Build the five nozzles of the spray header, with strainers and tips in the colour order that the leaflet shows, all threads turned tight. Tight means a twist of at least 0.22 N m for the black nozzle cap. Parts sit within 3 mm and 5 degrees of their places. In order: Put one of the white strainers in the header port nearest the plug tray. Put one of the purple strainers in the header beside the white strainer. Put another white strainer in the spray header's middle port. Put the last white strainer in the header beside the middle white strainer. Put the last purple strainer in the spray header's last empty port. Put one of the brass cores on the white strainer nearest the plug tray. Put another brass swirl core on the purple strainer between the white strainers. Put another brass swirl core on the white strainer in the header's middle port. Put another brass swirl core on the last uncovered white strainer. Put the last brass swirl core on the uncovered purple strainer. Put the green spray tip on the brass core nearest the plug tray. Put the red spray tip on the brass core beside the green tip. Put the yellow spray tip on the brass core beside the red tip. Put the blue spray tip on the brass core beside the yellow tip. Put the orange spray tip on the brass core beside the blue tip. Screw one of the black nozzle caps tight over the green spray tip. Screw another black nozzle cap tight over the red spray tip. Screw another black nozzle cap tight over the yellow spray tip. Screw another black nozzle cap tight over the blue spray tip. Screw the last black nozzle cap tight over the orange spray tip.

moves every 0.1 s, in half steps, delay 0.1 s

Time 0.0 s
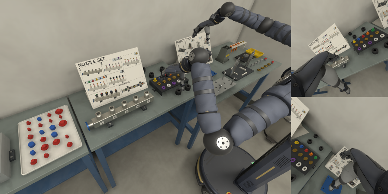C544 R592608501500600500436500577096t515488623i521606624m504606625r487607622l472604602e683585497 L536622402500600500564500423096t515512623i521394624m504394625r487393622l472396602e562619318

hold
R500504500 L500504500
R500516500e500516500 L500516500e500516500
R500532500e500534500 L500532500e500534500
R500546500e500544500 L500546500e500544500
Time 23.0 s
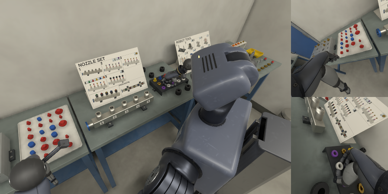C544 R542681464499600500403499526013t517527606i517566608m506543574r490540567l478539560e638615430 L409648302500600500583500444096t515512623i521394624m504394625r487393622l472396602e458644228

R502504500i500499499r500500499l500500499
Rt500502499i500497499m500500497r500500497l501500497
hold
Rt500503499i501495499m500500497r500500497
R500502500m500500497r500500497l501500497
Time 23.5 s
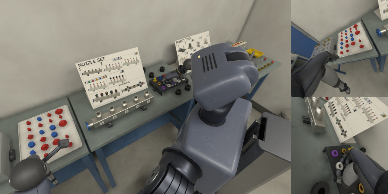C544 R543681464500600500403500526012t517528606i518565607m506543571r490540564l479539557e638615430 L409648302500600500583500444096t515512623i521394624m504394625r487393622l472396602e458644228

R500496500
R502488500m500500497r500500497
R500476500m500500497r500500497l500500498
R500468498
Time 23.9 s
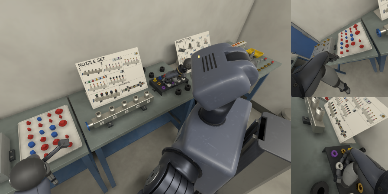C544 R543679464500600500403500526011t517528606i518565608m506543567r490540560l479539555e638615429 L409648302500600500583500444096t515512623i521394624m504394625r487393622l472396602e458644228

R500460498m500501498r500501498l500501498
R498452498e502506496
R484442489e496508504
R465438477m500501499r499501499l500501499
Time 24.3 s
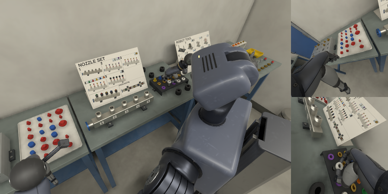C544 R541669463500600500403500526012t517528606i518565608m506544566r491541558l479540553e639616429 L409648302500600500583500444096t515512623i521394624m504394625r487393622l472396602e458644228

R445444460
R428452448
R420460443
R418466443
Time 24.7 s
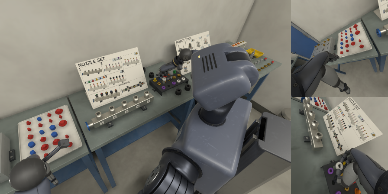C544 R528658453500600500403500526012t517528606i518565608m506545565r490541558l479541552e630615437 L409648302500600500583500444096t515512623i521394624m504394625r487393622l472396602e458644228

R416472441
R414478439
R414480439
R414480439e399478543
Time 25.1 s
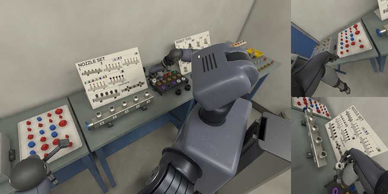C544 R510653440500600500403500526012t517528606i518565608m506545565r490541558l479541552e612612448 L409648302500600500583500444096t515512623i521394624m504394625r487393622l472396602e458644228

R416482439
R416484439
R414488437
R414490439
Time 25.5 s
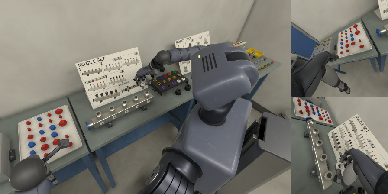C544 R492649426500600500403500526012t517528606i518565608m506545565r490541558l479541552e588607455 L409648302500600500583500444096t515512623i521394624m504394625r487393622l472396602e458644228

R414490439e384478504
R414490437e384474494
R414492437
R414494437500498502500
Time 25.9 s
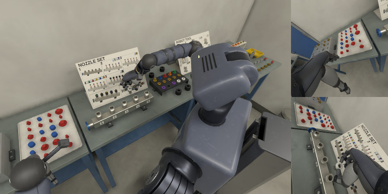C544 R473647413500600500403500526012t517528606i518565608m506545565r490541558l479541552e563603454 L409648302500600500583500444096t515512623i521394624m504394625r487393622l472396602e458644228

R414496439
R416498439
R416500439e403488457
R414502437
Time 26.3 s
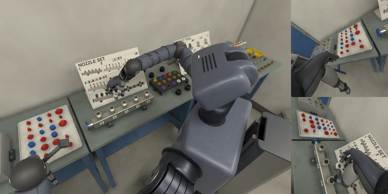C544 R455647400500600500403500525012t517528606i518565608m506545565r490541558l479541552e541601446 L409648302500600500583500444096t515512623i521394624m504394625r487393622l472396602e458644228

R414506439
R418512441
R434520452
R455526467
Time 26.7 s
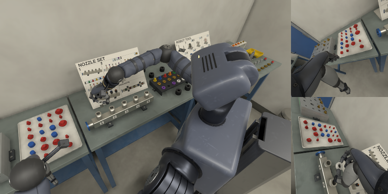C544 R438650387500600500403500525012t517528606i518565608m506545565r490541558l479541552e523602434 L409648302500600500583500444096t515512623i521394624m504394625r487393622l472396602e458644228

R478528485
R494526496e492510494
R500518502e500500500
R502510502e500500500
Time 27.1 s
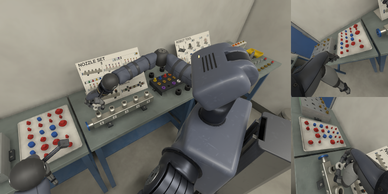C544 R435655385500600500403500525012t517528606i518565608m506545565r490541558l479541552e521604432 L409648302500600500583500444096t515512623i521394624m504394625r487393622l472396602e458644228

R502504500
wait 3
R500500500
hold
hold
R500504502
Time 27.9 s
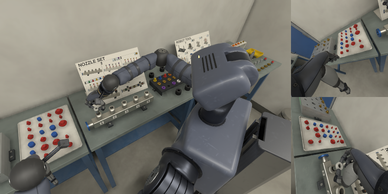C544 R435656385500600500403500525012t517528606i518565608m506545565r490541558l479541552e521605432 L409648302500600500583500444096t515512623i521394624m504394625r487393622l472396602e458644228

R500508502
R502512502
R502512500
R500514500
